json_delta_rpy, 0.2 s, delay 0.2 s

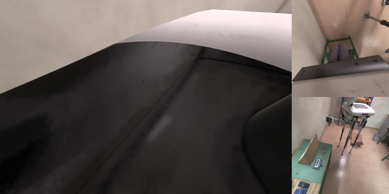R 488 -192 882, 8 20 -98, -92 39 0, 8. Base. Head -52 52. Camera 217 -59 1422, 38 -49 -78, -78 -62 0

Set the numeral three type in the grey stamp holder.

{"arm": {"position": {"x": 0.0, "y": -0.1, "z": -15.8}, "grip": 0.08}}
